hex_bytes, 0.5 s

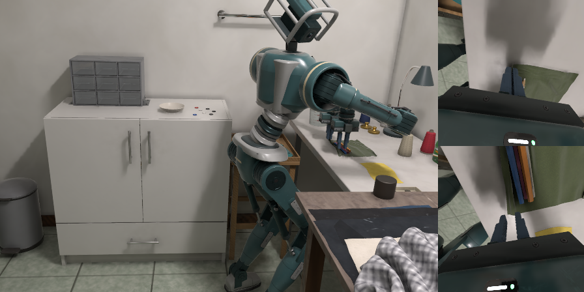R 575 607 1687, 1 100 0, 100 -1 7, 19. L 568 629 1874, 0 100 -1, 100 0 7, 2. Base. Camera 1416, 1 35 94, 100 -4 0

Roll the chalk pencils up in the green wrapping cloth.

8097DC977800800800D49800800800800800800FFF800800800
